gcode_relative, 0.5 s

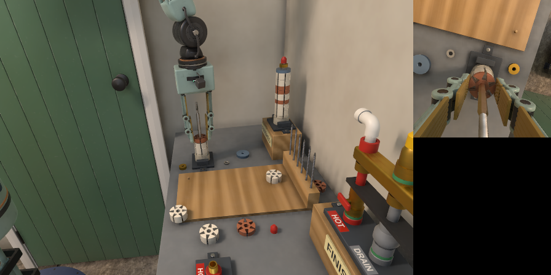R 716 255 116, -1 0 -100, -99 -11 1, 46. Base. Camera 737 -580 534, 0 89 -46, 100 -5 -9

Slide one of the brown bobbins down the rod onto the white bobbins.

G91 G1 X0.1 Y0.0 Z-2.6 A0.0 B-0.2 C0.0 S64.3
